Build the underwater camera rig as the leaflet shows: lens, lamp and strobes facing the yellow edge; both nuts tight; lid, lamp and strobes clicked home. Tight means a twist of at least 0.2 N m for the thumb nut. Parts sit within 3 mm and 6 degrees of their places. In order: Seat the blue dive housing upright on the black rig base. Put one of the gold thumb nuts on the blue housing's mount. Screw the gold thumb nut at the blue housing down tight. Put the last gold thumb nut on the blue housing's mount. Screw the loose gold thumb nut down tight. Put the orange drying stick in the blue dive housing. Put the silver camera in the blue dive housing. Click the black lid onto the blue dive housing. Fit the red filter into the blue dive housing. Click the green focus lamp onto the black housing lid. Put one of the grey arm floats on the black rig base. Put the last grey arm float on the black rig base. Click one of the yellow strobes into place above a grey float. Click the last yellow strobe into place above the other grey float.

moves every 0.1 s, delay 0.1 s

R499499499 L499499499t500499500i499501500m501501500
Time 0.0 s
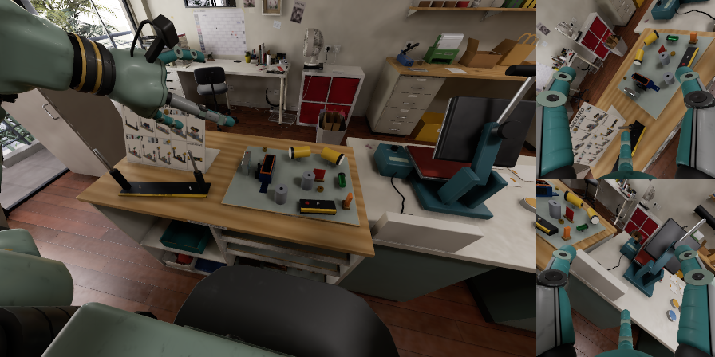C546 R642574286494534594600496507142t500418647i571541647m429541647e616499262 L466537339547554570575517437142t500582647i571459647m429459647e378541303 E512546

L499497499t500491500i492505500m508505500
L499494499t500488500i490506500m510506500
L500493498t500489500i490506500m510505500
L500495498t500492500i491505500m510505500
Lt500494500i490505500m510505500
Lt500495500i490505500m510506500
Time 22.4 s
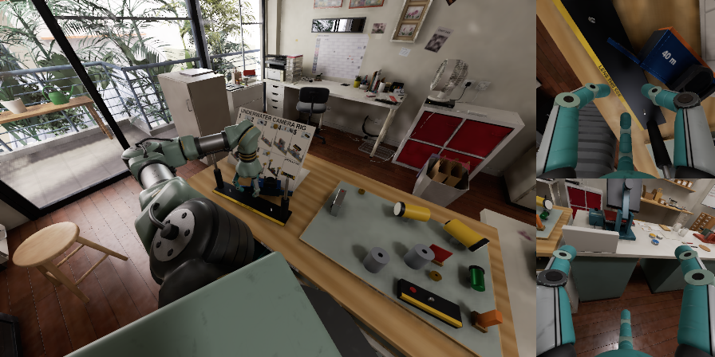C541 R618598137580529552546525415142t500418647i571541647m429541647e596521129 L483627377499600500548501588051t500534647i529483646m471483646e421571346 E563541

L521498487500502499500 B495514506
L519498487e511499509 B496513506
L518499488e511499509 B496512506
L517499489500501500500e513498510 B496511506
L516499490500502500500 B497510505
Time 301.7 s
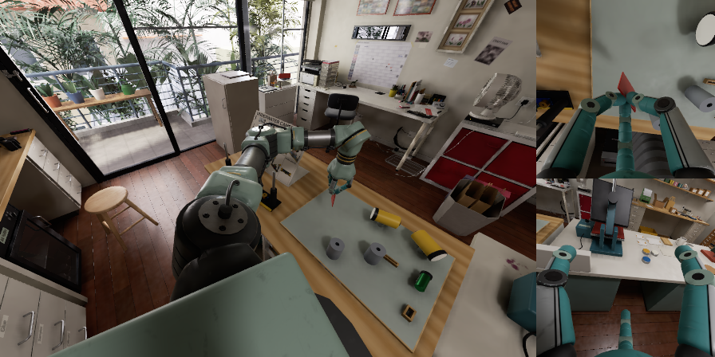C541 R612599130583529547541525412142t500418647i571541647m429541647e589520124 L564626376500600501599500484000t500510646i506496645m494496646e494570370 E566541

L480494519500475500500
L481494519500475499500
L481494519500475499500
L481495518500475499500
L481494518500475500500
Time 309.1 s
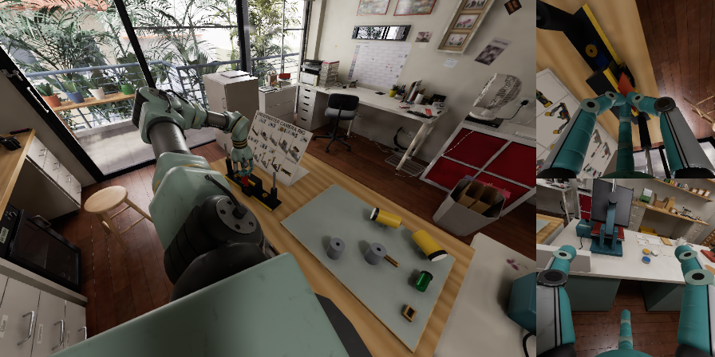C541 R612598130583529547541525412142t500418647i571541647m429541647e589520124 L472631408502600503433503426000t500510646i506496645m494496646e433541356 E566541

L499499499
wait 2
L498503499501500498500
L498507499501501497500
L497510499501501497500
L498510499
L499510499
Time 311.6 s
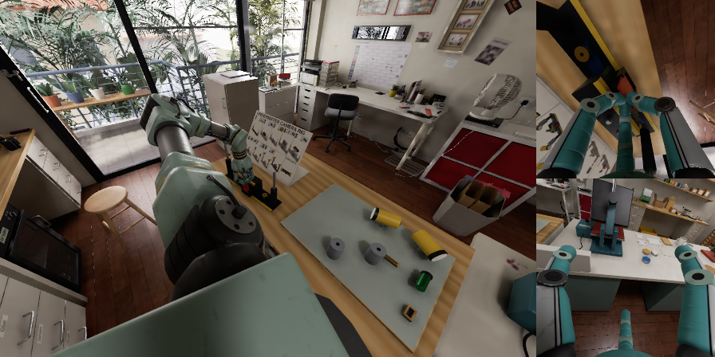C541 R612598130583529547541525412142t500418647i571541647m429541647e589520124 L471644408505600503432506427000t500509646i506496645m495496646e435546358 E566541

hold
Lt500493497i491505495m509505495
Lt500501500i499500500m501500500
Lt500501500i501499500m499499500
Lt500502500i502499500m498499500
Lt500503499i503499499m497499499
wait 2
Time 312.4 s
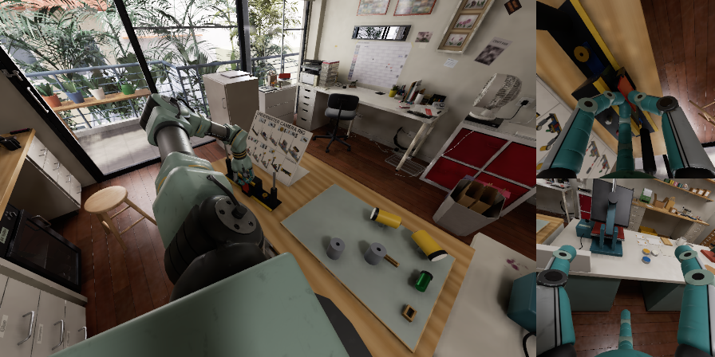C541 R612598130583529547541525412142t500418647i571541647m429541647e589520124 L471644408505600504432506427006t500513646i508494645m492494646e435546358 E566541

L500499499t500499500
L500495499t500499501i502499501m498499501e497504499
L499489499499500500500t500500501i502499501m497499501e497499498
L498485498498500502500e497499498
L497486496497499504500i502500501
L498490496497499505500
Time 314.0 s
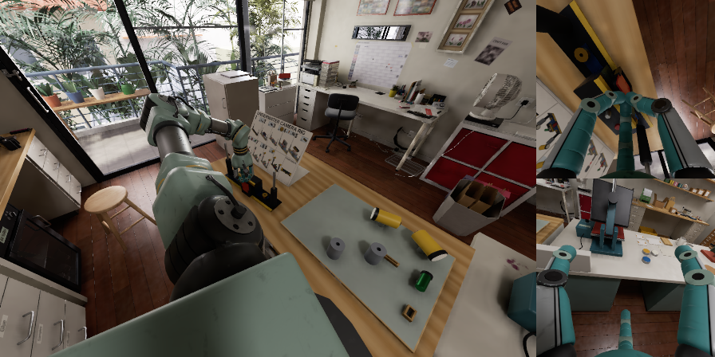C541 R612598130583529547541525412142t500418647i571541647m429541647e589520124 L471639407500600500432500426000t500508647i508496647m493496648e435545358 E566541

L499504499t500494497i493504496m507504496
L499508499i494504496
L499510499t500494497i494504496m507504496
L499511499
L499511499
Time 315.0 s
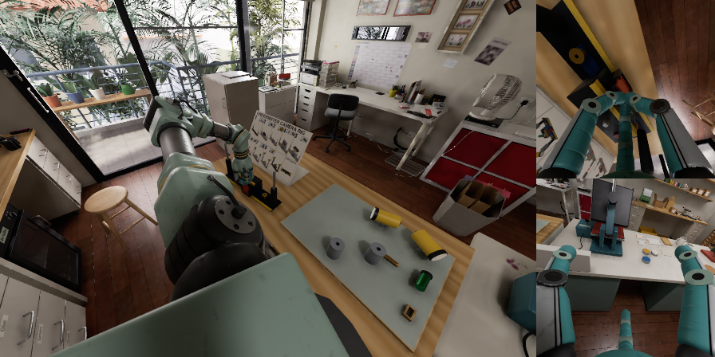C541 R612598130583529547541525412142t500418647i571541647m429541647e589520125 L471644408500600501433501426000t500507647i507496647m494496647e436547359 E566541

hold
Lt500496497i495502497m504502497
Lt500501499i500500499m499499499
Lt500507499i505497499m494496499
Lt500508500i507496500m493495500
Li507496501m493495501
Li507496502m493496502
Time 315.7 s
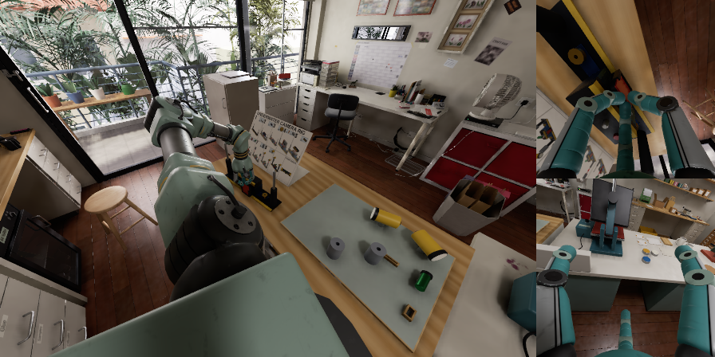C541 R612598130583529547541525412142t500418647i571541647m429541647e589520125 L471644407500600500433500426007t500514646i509495645m491494645e437547359 E566541

L500498499i506497502m494497502
L500494499i505497502m494498502
L500491499i504498502
L499488497m498500502
L499489495t500499500i498501500m502501500
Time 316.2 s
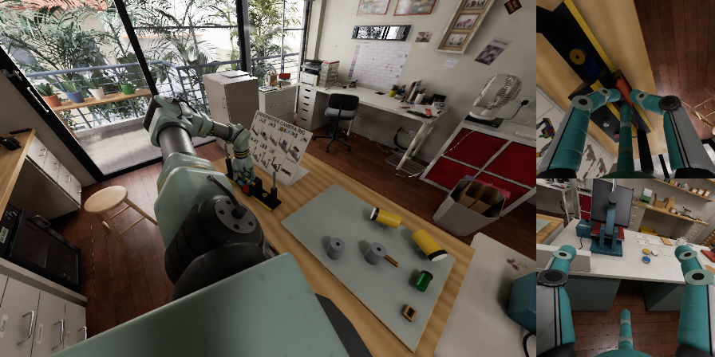C541 R612598130583529547541525412142t500418647i571541647m429541647e589520124 L471643407500600500433500426018t500515647i515491647m484491647e436547359 E566541

Lm503502500
L499495497m503502499
hold
Lt500495500i495503500m505503500
hold
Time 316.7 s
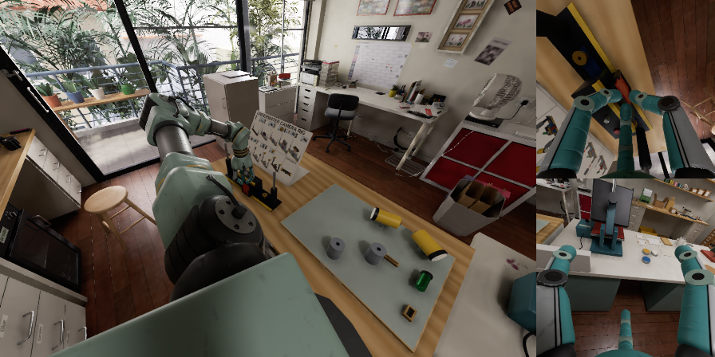C541 R612598130583529547541525412142t500418647i571541647m429541647e589520125 L471641406500600500432500426013t500514647i513492647m487493647e435545358 E566541

Lt500495500i495503500m505503500
Lt500495500i495503499m506503499
Lt500495500i495503500m506503500
Lt500499499i498501499m502501499
L500501499t500496498i494504497m506504497
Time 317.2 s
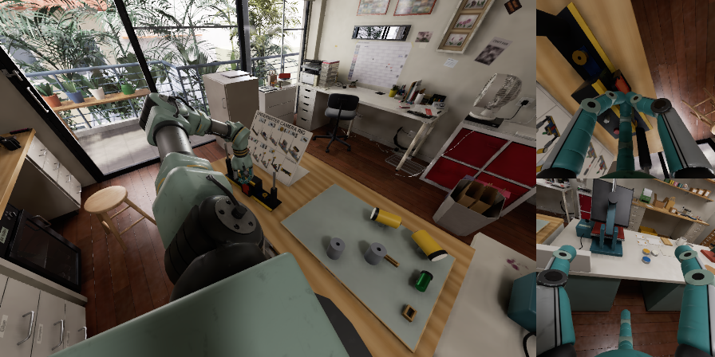C541 R612598130583529547541525412142t500418647i571541647m429541647e589520124 L471641406500600500433500426000t500508647i507496648m493496648e435545358 E566541

L500506499t500495497i493504496m507504496
L500511499
L499513499t500495498
L499511499
hold
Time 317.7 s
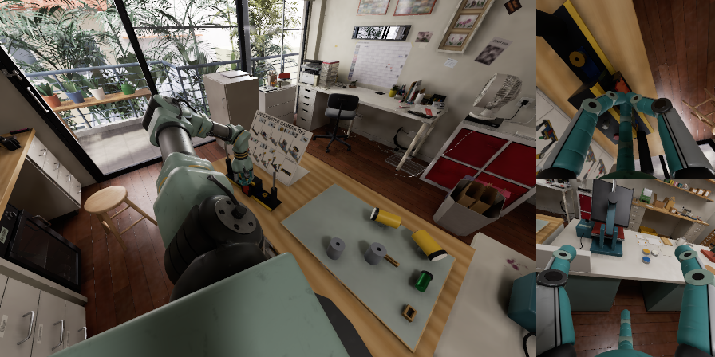C541 R612598130583529547541525412142t500418647i571541647m429541647e589520124 L471644406500600500433500426000t500508647i506497647m494497647e436546359 E566541

hold
L499506499
hold
Li495503497
L499504500
L499492502m505502498
L501479503t500496498i495503498
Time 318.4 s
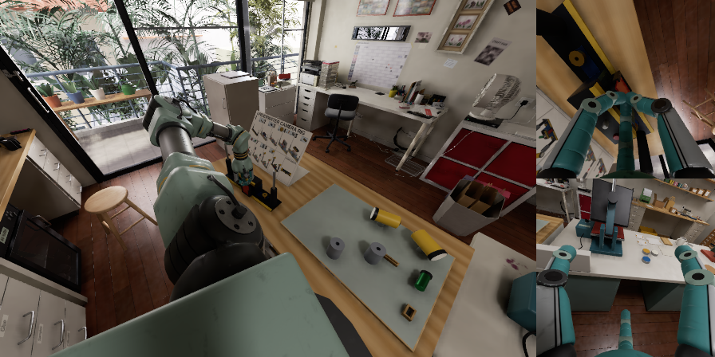C541 R612598130583529547541526412142t500418647i571541647m429541647e589520125 L471644407500600501433501426000t500508647i507497647m494497647e436546359 E566541

L505463495499504500500t500505500i503499500m497497500
L511453481499508499500t500520501i517491501m483490501
L516452464499512499500t500525500i526485500m474484500
L520454453498514498500t500526500i524486500m476486500e480478482
L525458448498516498500t500516499
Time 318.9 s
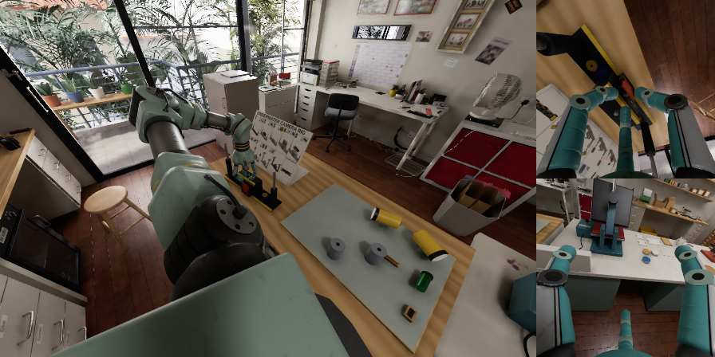C541 R612598130583529547541525412142t500418647i571541647m429541647e589520124 L475630400501600499426500432038t500528648i523487647m477486648e432540355 E566541

L530462448498517498500t500508499m493496499
L536467451498518498500t500502499m498499499
L542472454498518497500i500499500
L549478457497518497500
L554484461497518497500
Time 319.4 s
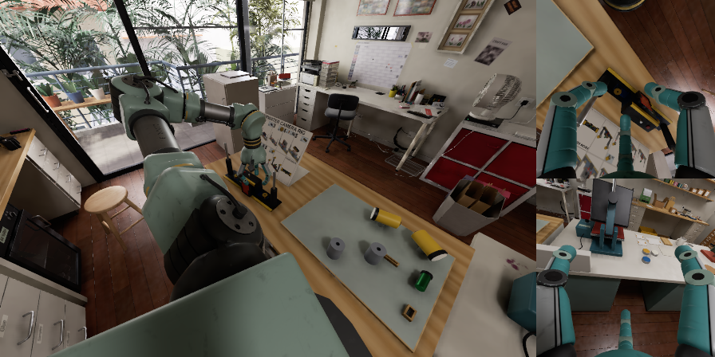C541 R612598130583529547541525412142t500418647i571541647m429541647e590520125 L489616380503600497412501452061t500539646i534481647m467481647e428534351 E566541

L558490465498517497500
L561495469498517497500
L563498471498516497500
L564499471498516497500
L563499470499516496500
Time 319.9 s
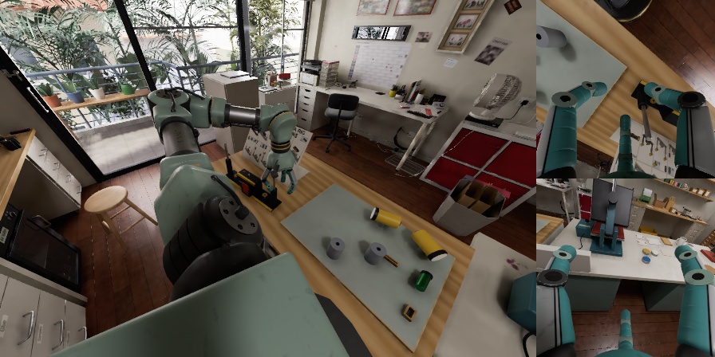C541 R612598130583529547541525412142t500418647i571541647m429541647e589520125 L514613367505600493403503475061t500539646i533481647m467481646e440543360 E566541

L562499467499516496500
L559498464499516496500e561547518
L558498461499516496500e565542513
L555498458499516496500
L554498455500516496500
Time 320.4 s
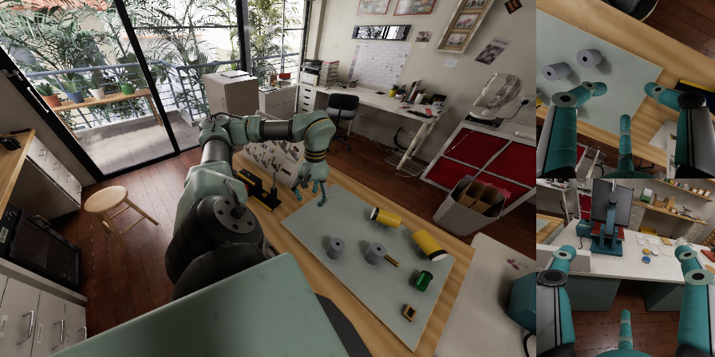C541 R612598130583529547541525412142t500418647i571541647m429541647e589520124 L539612353508599489400508497061t500539646i533481647m467481646e462562369 E566541

L551499452500516496500
L550499450500516496500
L549500450499516496500
L549501451499516496500
L550505453499517496500
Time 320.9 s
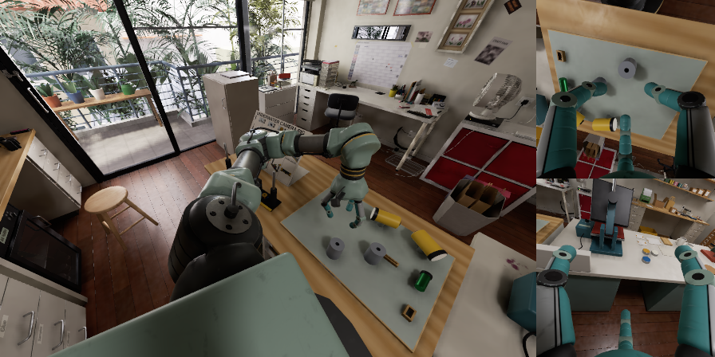C541 R612598130583529547541525412142t500418647i571541647m429541647e589520124 L560613334510599487403513520061t500539646i533481647m467481646e490573370 E566541

L552509456500517495500
L554515461500517495500
L555520466500517495500
L555526472500517495500
L555531477500517495500
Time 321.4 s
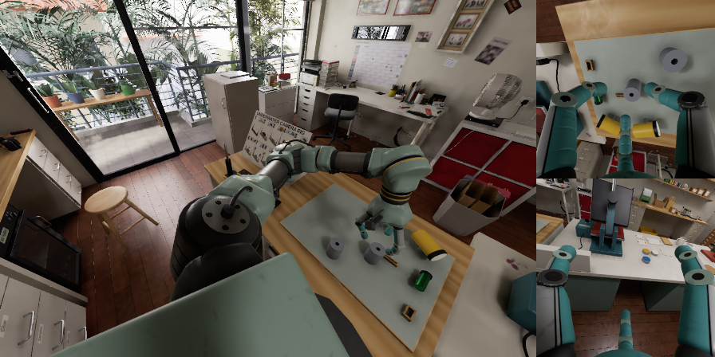C541 R612599130583529547541525412142t500418647i571541647m429541647e588520124 L582618317512598484411518542061t500539646i533481647m467481646e515579362 E566541

L555535482500516495500
L555537485500516494500
L555538487500516494500
L554538487500516494500
L551536488501515495500
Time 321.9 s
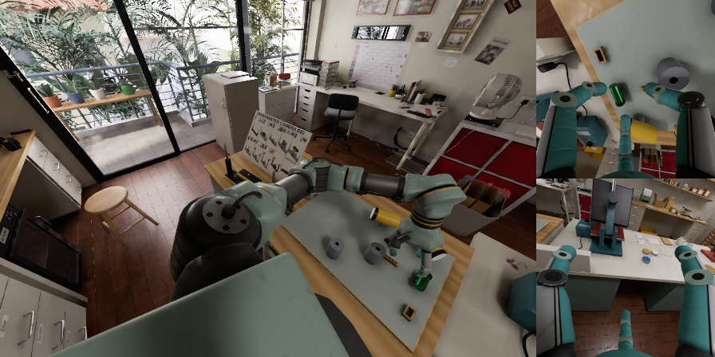C541 R612599130583529547541525412142t500418647i571541647m429541647e588520124 L606633310515597480425524562061t500539646i533481647m467481646e532586351 E566541

L546533489501513495500
L538527492501511495500
L529521494500508496500
L517512497500505497500
hold
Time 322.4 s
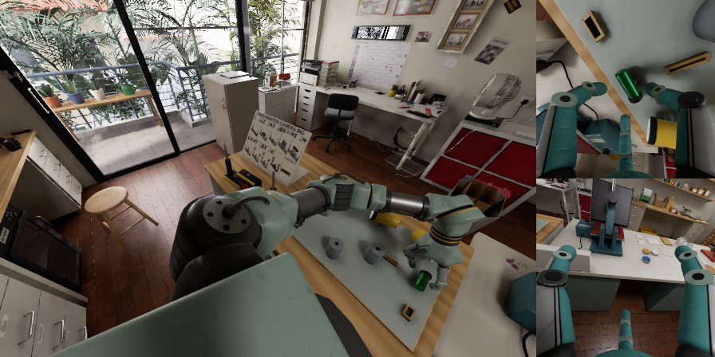C541 R611599130583529547541526412142t500418647i571541647m429541647e588520124 L623646306516596478438527574061t500539646i533481647m467481646e544590338 E566541

hold
hold
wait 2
L499499500
L498501500
L498509500
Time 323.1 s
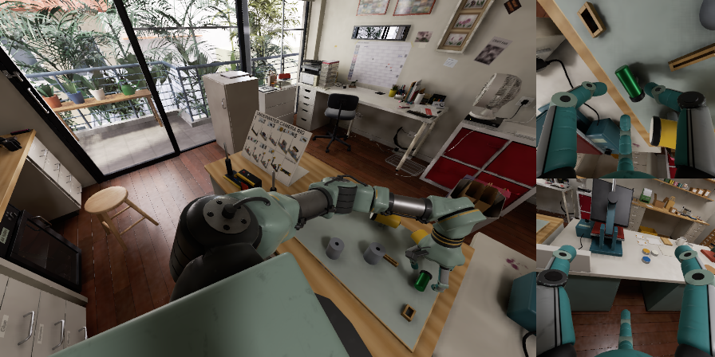C541 R612599130583529547541526412142t500418647i571541647m429541647e588520124 L624646306517596478439528574061t500539646i533481647m467481646e545590336 E566541

L498518499501500500500
L499523498
L500523497
L500516498
hold
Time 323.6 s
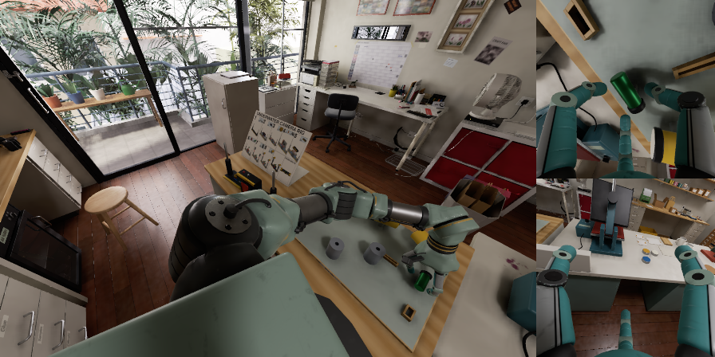C541 R612599130583529547541526412142t500418647i571541647m429541647e588520124 L625654305517596479439527574061t500539646i533481647m467481646e546594333 E566541

hold
hold
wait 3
L498498502
hold
hold
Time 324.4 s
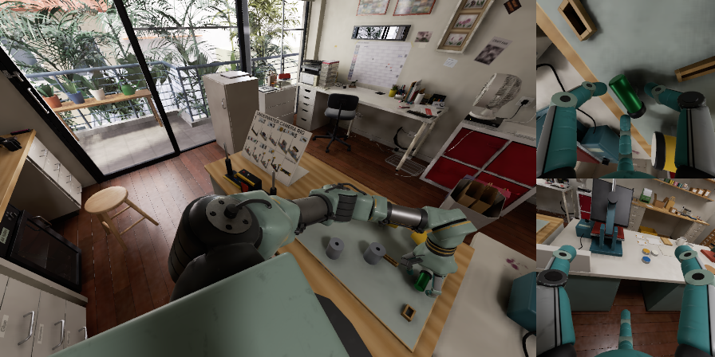C541 R612599130583529547541526412142t500418647i571541647m429541647e588520124 L625655305517596479439527574061t500539646i533481647m467481646e546595332 E566541

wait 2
Lt500492500i492505499m507504500
Lt500489500i489507499m510506500
Lt500489500i489506500m510506500
Lt500489500i490506500m510506500
Lt500489500i490506500m510507500
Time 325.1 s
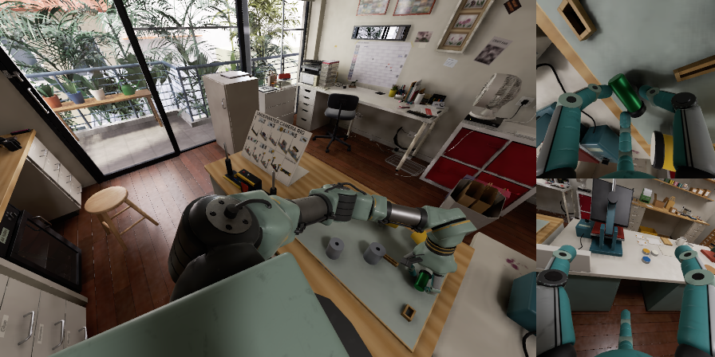C541 R612599130583529547541526412142t500418647i571541647m429541647e588520124 L625655305517596479439527574042t500529646i525486646m474484647e545595333 E566541

Lt500489501i489507500m511507500
L498500501t500497498i495504497m505505497
Lt500491495i488509492m513510492
Lt500484490i481514486m519514486
Lt500481490i480515486m518513487
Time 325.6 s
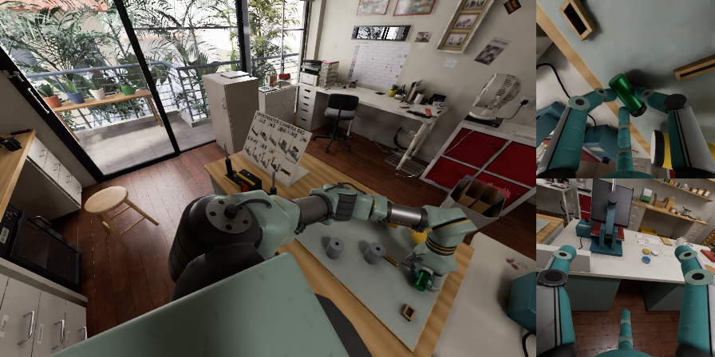C541 R612599130583529547541525412142t500418647i571541647m429541647e588520124 L625655305517596479439527574026t500523647i516487646m485488645e546595333 E566541

Lt500480490i484515489m516514489
Lt500480491i489515492m511515492
L498492501i494516494m507516494
L498481501m507516493
L498464501501504500500
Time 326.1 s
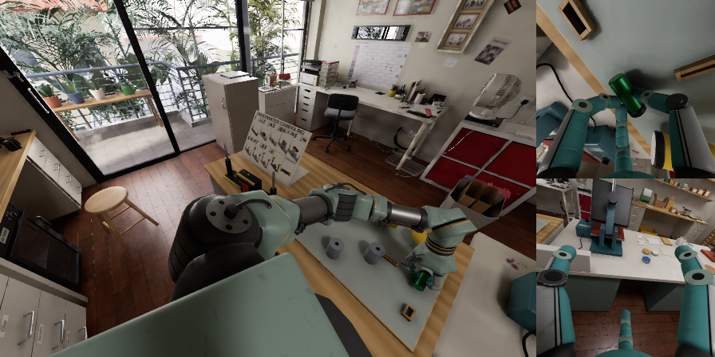C541 R612599130583529547541525412142t500418647i571541647m429541647e588520125 L625655305517596479439527574017t500522646i507488643m493488643e545595333 E566541

L498449501502509499500t500479490i495517493m506517493
L495443504504515498500
L491447510505519498500t500480490m505517492
L484458519506522498500
L476472530506524499500t500479490i496517494m504518493
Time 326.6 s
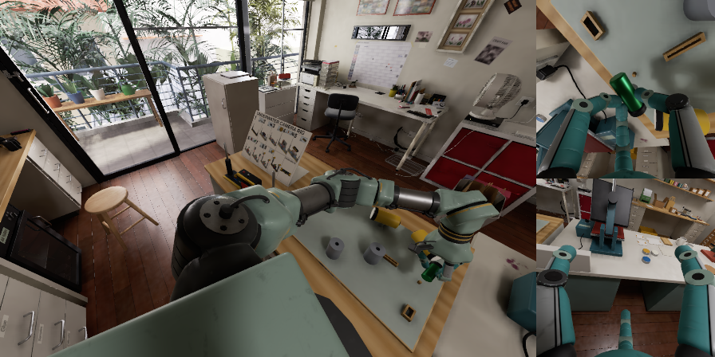C541 R611599130583529547541526412142t500418647i571541647m429541647e588520124 L624638306516597480450525583016t500523646i507489643m493489643e547584338 E566541

L468484539506525499500
L463492546506525499500i498517494m503518493
L460496549506525499500
L459498550506525499500
L459498550506525499500t500478489i500517494m502518493
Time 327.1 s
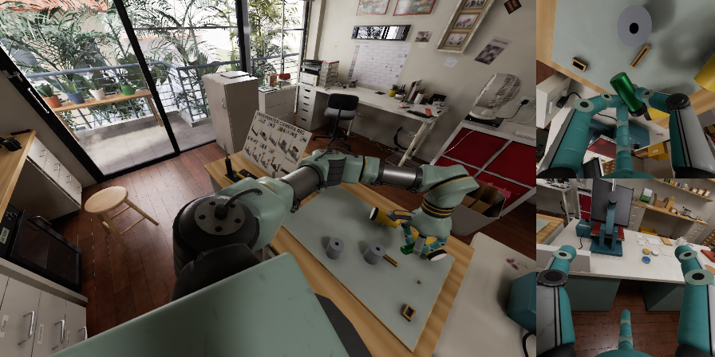C541 R611599130583529547541525412142t500418647i571541647m429541647e588520124 L612631321512598484482518597016t500524646i507490643m493490643e537576350 E566541

L459499550505525499500
L459499550505525500500i501517495m501518494
L460499551505525500500
L459498551505525500500t500477489i502517496m500518495
L459498551505525500500
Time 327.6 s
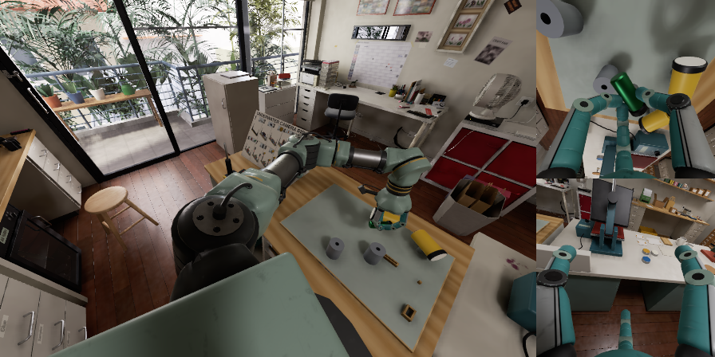C541 R612599130583529547541526412142t500418647i571541647m429541647e588520124 L596631341508599488517510598016t500524646i507490643m493490643e522571361 E566541

L459499550505525501500
L460498550504525501500
L460499550504525501500
L459499550504525501500
L459499550504525501500
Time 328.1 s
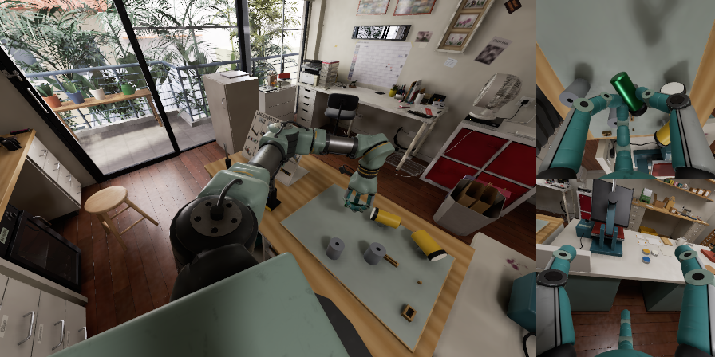C541 R612598130583529547541525412142t500418647i571541647m429541647e588520124 L579631362504600493550504587016t500524646i507491643m493490643e507566368 E566541

L459498550504525502500
L460498550504525502500
L460498549503525502500
L460498549503525502500t500476488i502517496m499518495
L460499549503525502500
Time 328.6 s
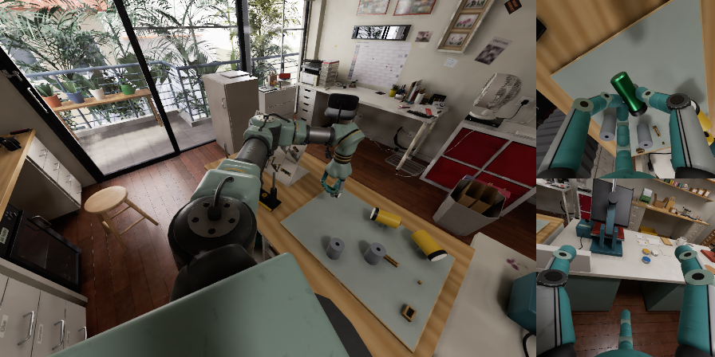C541 R612598130583529547541525412142t500418647i571541647m429541647e588520124 L563631382500600497576502564016t500524646i507491643m493490643e495562371 E566541

L460499550503526503500
L459498550503526503500
L458498548502526503500
L457498544502525503500
L455498539502525503500
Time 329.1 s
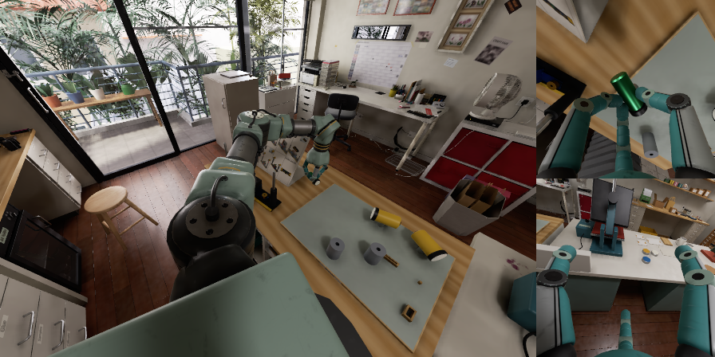C541 R612598130583529547541525412142t500418647i571541647m429541647e589520124 L547631403496600501594503534016t500524646i507491643m493490643e487560371 E566541

L452497534502525503500
L449497527502526504500
L446497521502526504500
L443497514501525504500
L440497509501525504500
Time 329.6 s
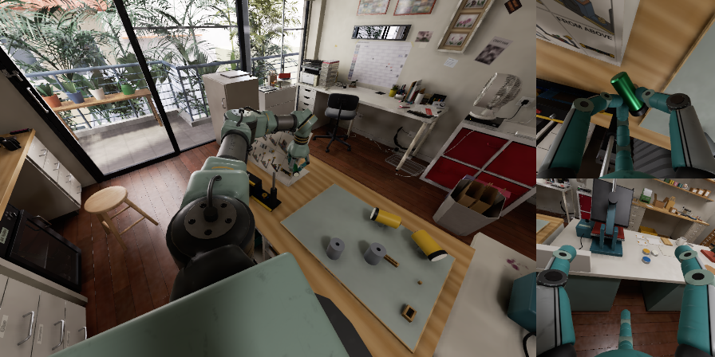C541 R612598130583529547541525412142t500418647i571541647m429541647e589520124 L527631417493600506600508499016t500524646i507491643m493490643e477558371 E566541

L437496505501525505500
L436496502501525505500
L436496501500525505500
L436496500499525505500
L438497500499524506500
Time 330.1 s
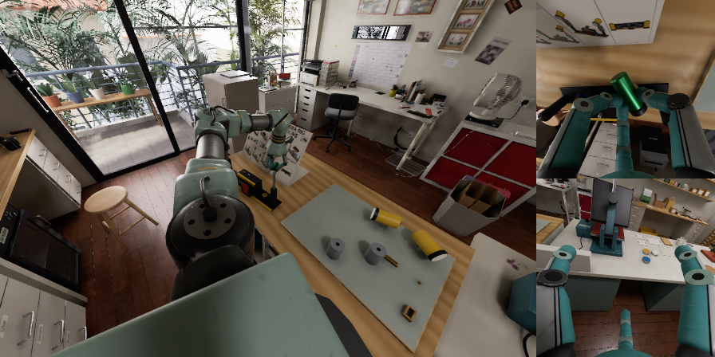C541 R612598130583529547541525412142t500418647i571541647m429541647e589520124 L502630420489599510592514464016t500524646i507491643m493490643e457557368 E566541

L441497500500523506500
L449497499500520505500
L458497499500516504500
L471497499499511503500
hold
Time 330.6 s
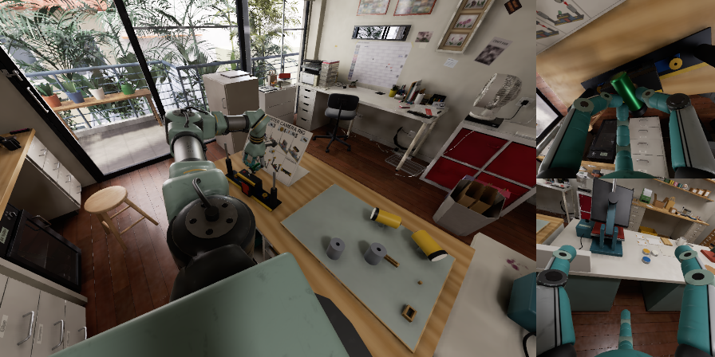C541 R612598130583529547541525412142t500418647i571541647m429541647e589520124 L480629420486598514576520438016t500524646i507491643m493490643e441555362 E566541

hold
L498498500500500500500
hold
L499498499
hold
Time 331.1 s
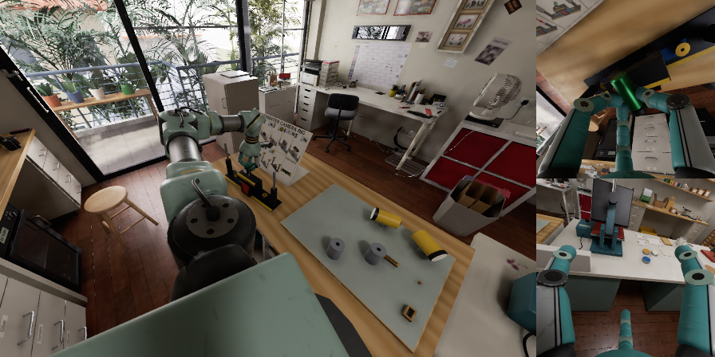C541 R612598130583529547541525412142t500418647i571541647m429541647e589520124 L476629420485598514572520434016t500524646i507491643m493490643e439555361 E566541

hold
hold
hold
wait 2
L501498498
hold
